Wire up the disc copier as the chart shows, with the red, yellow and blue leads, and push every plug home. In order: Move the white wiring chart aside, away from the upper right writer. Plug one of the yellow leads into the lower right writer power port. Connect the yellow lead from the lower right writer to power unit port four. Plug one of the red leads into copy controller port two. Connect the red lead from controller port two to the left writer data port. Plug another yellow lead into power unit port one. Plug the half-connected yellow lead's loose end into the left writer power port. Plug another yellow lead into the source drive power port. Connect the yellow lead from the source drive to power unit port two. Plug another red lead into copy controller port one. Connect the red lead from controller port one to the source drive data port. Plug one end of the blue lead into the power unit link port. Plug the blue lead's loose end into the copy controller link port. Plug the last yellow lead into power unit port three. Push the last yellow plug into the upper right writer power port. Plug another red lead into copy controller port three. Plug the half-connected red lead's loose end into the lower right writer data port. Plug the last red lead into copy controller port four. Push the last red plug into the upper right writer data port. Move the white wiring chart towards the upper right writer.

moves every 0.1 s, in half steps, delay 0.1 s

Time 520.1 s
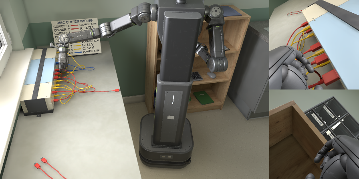C538 R602712678480549585463416540013t514521590i514557591m506537562r491534555l482532551e629694561 L377722593475597494475499597015t515480590i514442591m505464562r492467555l482467550e455673639

L562452510e531482586
L561468510t500499500e532490568
L542484507e523498541
hold
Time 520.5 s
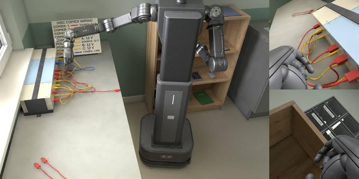C538 R603712678480549585463416540013t514521590i514557591m506537562r491534555l482532551e629694561 L387714595474597495475499597013t515479590i514442592m505464562r492466555l482467550e460670653

hold
hold
hold
B499500501
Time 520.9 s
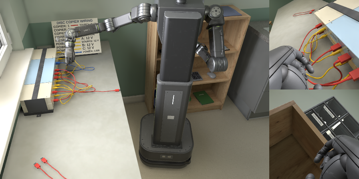C538 R602712678480549585463416540013t514521590i514557591m506537562r491534555l482532551e629694561 L388714595475597494475499597013t515479590i514442592m505464562r492466555l482467550e461670655

B493499506
B480497515
B466495525
B455492534
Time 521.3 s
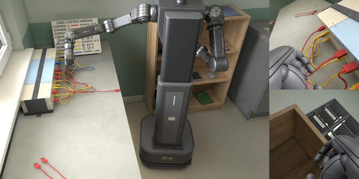C538 R600712675477550584462416539013t514521590i514557591m506537562r491534555l482532551e630694558 L388714585475597493472500596013t515479590i514442592m505464562r492466555l482467550e460670649

B447490541
B443490544
B443490544
B447490542
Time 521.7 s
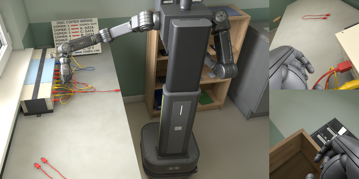C538 R593711652467549581457416533013t514521590i514557591m506537562r491534555l482532551e637694543 L394714537476597490460499592013t515479590i514442592m505464562r492466555l482467550e458670614

L502498504 B454492537
B464494528
B476496518
hold
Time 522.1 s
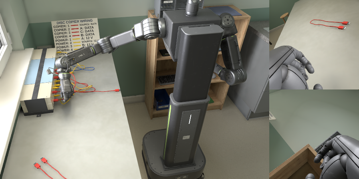C538 R590711635459549577454416529013t514521590i514557591m506537562r491534555l482532551e645694531 L404714501477597489451499587013t515478590i514442592m505464562r492466555l482467550e459670581

hold
hold
hold
hold
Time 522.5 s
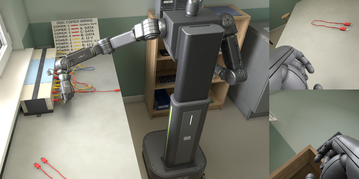C538 R589712636458549576454416529013t514521590i514557591m506537562r491534555l482532551e646694530 L404714501478597488451500587013t515479590i514442592m505464562r492466555l482467550e459670577

hold
hold
hold
hold
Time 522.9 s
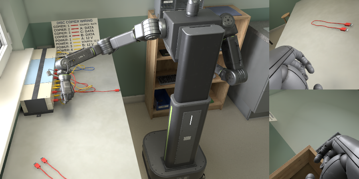C538 R590712635458549577454416529013t514521590i514557591m506537562r491534555l482532551e646694529 L404714500477597488451499587013t515479590i514442592m505464562r492466555l482467550e459670577

hold
hold
hold
hold
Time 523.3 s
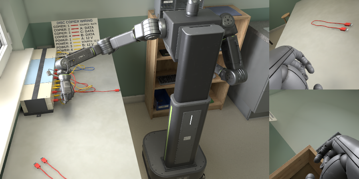C538 R590712635458549576454416529013t514521590i514557591m506537562r491534555l482532551e646694529 L404714500477597488451499587013t515479590i514442592m505464562r492466555l482467550e459670577

L500500498498504502500e504510496
L499500494498508504500e511522495
L495500489495514506500e519536490
L493502487493520507500e525548486
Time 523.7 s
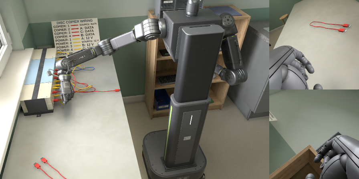C538 R590712635458549576454416529013t514521590i514557591m506537562r491534555l482532551e646694529 L403714499476596488454500589013t515479590i514442592m505464562r492466555l482467550e460672577

L492502483491526509500e534558479
L490500479489534511500e543568468
L488494475487542511500e553574455
L484488476485552511500e560578439
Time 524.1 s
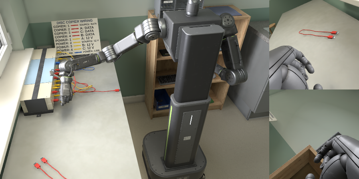C538 R590712635458549576454416529013t514521590i514557591m506537562r491534555l482532551e646694529 L401715496468594487470503595013t515478590i514442592m505464562r492466555l482467550e466682573

L475478486483562508500e566576424
L466468503479576506500e567568410
L457458530478590502500e566554402
L454454564474604498500e562538396
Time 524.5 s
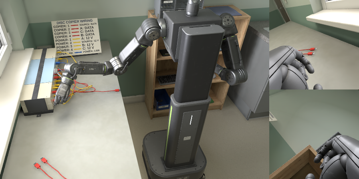C538 R590712635458549576454416529013t514521590i514557591m506537562r491534555l482532551e646694529 L395710494460591491510514598013t515478590i514442592m505464562r492466555l482467550e477695560

L456458600473616491500e559524391
L471472632469626485500e553510389
L495492656468634479500e549500388
L526516667468638475500e547488388
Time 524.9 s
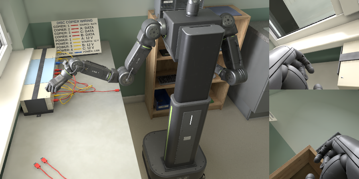C538 R590712635458549576454416529013t514521590i514557591m506537562r491534555l482532551e646694529 L388704513465594502574526562013t515478590i514442592m505464562r492466555l482467550e487701541

L560538665470638473500e547478390
L596554652475636469500e544468394
L626566633481632468500e542460400
L646568609489624465500e539454405
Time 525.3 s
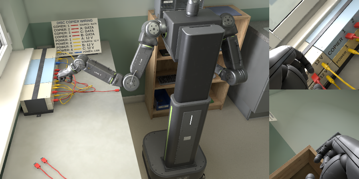C538 R590712635458549577454416529013t514521590i514557591m506537562r491534555l482532551e646694529 L401712542486599503597515480013t515478590i514442592m505464562r492466555l482467550e496698522

L661564584497614464500e537448413
L665554562505602464500e534446423
L663542542511588465500e531446433
L652530529515574467500e526450442
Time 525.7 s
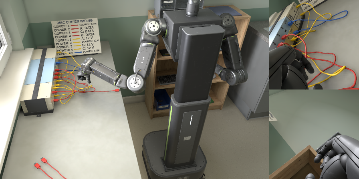C538 R590712635458549577454416529013t514521590i514557591m506537562r491534555l482532551e646694529 L430723557509600502562496422013t515478590i514442592m505464562r492466555l482467550e503689505

L635518517517562469500e521454454
L614508509519548474500e518460464
L590502505516536477500e513466471
L566500502514526483500e508474479
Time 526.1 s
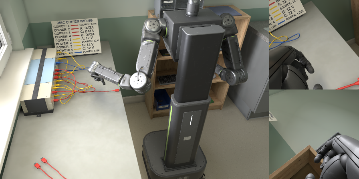C538 R590711635458549577454416529013t514521590i514557591m506537562r491534555l482532551e646694529 L454726560527596505529497404013t515478590i514442592m505464562r492466555l482467550e508680496

L542498502509516489500
L522498502
hold
hold
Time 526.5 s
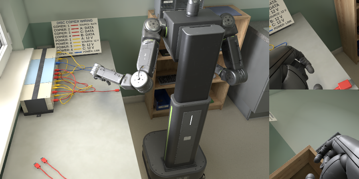C538 R590711635458549577454416529013t514521590i514557591m506537562r491534555l482532551e646694529 L462726560533594507520500402013t515478590i514442592m505464562r492466555l482467550e510677493

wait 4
L500500504
hold
hold
hold
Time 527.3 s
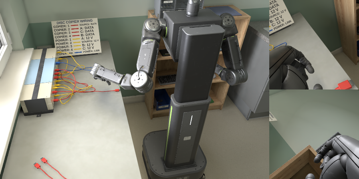C538 R590711635458549577454416529013t514521590i514557591m506537562r491534555l482532551e646694529 L461726560533594507520500402013t515478590i514442592m505464562r492466555l482467550e510677493

L510518503500504500500i500501500
L520536506500506500500
L527554509500508500500
L531562511500510500500
